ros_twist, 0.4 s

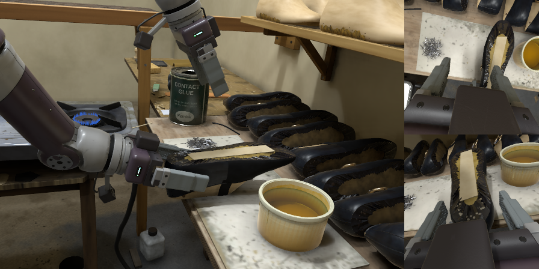R 586 62 579, 96 0 -28, 0 -100 0, 94. L 642 143 719, 47 0 -88, 0 -100 0, 73. Camera 405 -473 878, 32 87 -38, 95 -31 8

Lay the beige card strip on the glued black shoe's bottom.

right_twist: {linear: {x: -0.069, y: 0.001, z: 0.022}, angular: {x: 0.00, y: 0.00, z: 0.00}}
right_gripper: {position: 0.094}
left_twist: {linear: {x: -0.134, y: 0.103, z: 0.028}, angular: {x: 0.00, y: 0.21, z: 0.01}}
left_gripper: {position: 0.080}
